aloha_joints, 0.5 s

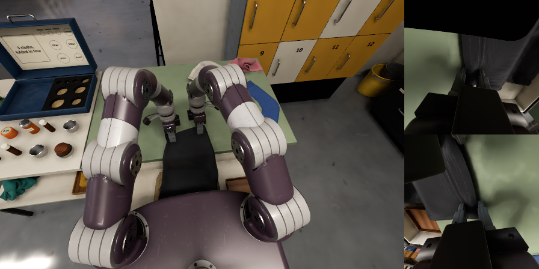R joints -15 53 14 73 2 49 -82, 492 -64 143, -17 -2 -98, 98 10 -18, 30. L joints -15 59 -4 93 5 42 -76, 467 65 143, -17 -1 -98, -98 -4 17, 29. Torso joints 678. Base. Head -8 58. Camera 12 -9 867, 52 -7 -85, -14 -99 0
[-0.268, 1.024, -0.070, 1.624, 0.087, 0.727, -1.335, 0.31, -0.266, 0.931, 0.251, 1.271, 0.041, 0.860, -1.432, 0.32, 0.678, 0.000, 0.000, 0.000, -0.141, 1.011]

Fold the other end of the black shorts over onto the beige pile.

[-0.263, 1.038, -0.070, 1.611, 0.100, 0.760, -1.354, 0.18, -0.263, 0.947, 0.248, 1.261, 0.049, 0.896, -1.439, 0.19, 0.678, 0.000, 0.000, 0.000, -0.142, 1.012]
